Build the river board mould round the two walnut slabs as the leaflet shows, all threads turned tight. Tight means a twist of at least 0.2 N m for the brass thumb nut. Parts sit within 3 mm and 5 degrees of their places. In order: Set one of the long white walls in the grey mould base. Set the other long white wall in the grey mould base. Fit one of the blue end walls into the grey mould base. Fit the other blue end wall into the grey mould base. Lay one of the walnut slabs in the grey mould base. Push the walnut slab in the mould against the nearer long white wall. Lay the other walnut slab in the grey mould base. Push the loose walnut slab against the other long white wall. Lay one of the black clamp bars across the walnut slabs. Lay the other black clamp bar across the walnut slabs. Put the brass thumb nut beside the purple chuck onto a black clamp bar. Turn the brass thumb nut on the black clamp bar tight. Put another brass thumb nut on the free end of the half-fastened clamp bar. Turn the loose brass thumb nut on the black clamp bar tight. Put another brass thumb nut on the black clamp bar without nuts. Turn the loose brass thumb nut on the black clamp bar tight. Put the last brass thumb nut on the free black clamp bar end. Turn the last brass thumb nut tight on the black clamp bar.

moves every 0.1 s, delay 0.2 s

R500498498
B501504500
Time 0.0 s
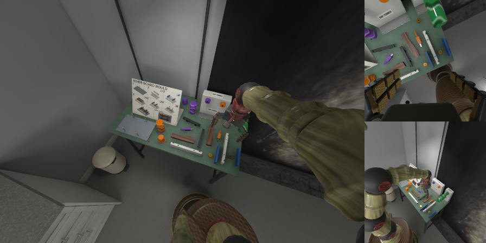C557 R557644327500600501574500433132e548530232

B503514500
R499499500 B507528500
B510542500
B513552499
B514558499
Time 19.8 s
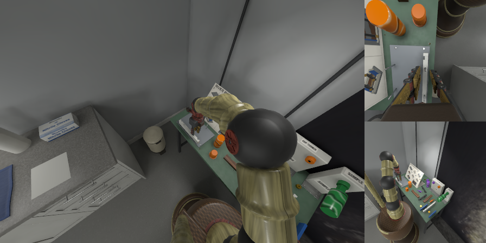C557 R525687347499600500428500430027e538548266

R540500446499481499500
R539500446499481499500
R540500446499481500500
R541500446499481500500
R543500448499481499500
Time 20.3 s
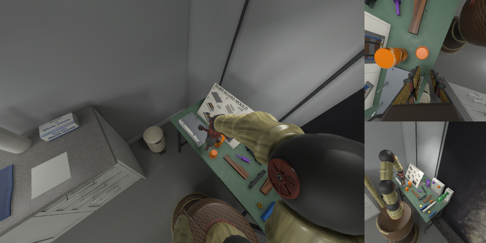C557 R546688320499600501455501411027e547540248

R544499450499482499500
R546500451499482499500
R548500452499481499500
R549500454499481499500
R550500456499481499500
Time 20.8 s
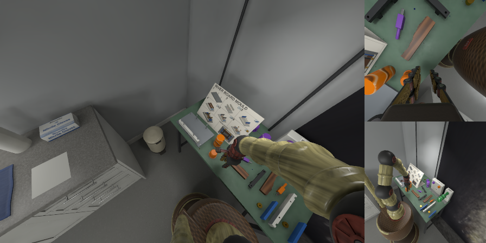C557 R569689294499600501487501401027e553536232

R552500458500481499500
R553500459499481499500
R555500460499482498500
R556500461499482498500
R556500461499481499500
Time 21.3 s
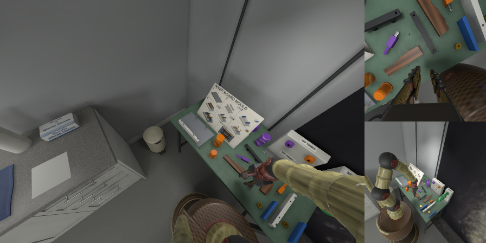C557 R595690273498600501521501402027e559535225

R556500461499481499500
R556500461499482498500
R555500462499485498500
R553501464499488499500
R546505469499492499500
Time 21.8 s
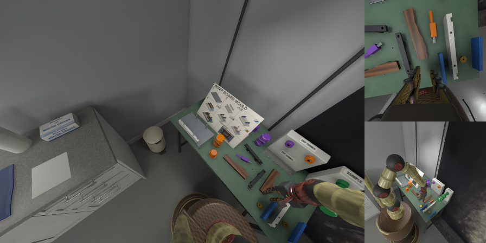C557 R624690253499600501551501414027e572537222

R536509476499495498500
R521513485
R510514493
R502509498
hold
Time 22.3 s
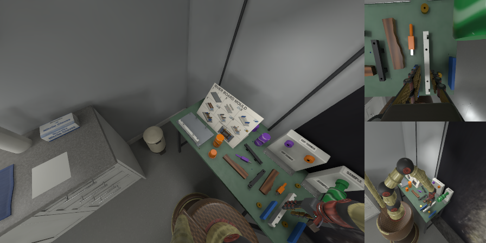C557 R641695241499600501560501420027e584542221

hold
R500499500
R500500500
R502507502
R503515503
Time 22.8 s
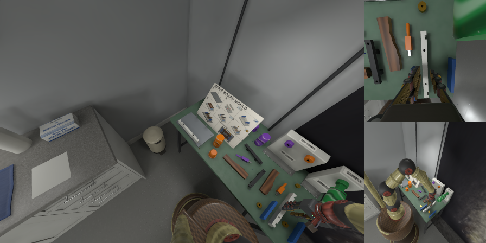C557 R642697240500600500560500420027e585543222

R502523502
R500525501
R499521500
R499515499
R498507499
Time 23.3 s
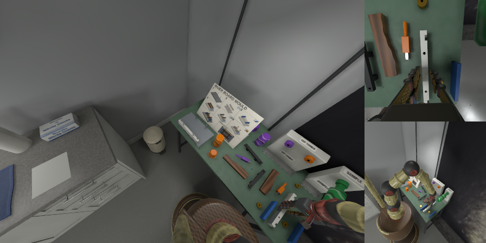C557 R643708241500600500560500420027e594549225

R498502499500500500500
hold
R499498500500500500473
hold
hold
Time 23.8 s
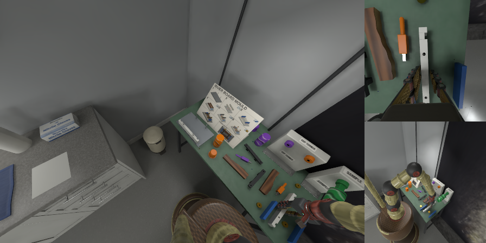C557 R643711241500600500560500420027e595550225

hold
hold
hold
hold
hold
hold
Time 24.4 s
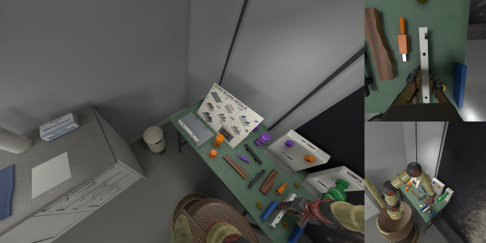C557 R643711241500600500560500420018e595550225

hold
hold
hold
R499487500
R499474500
R497459503
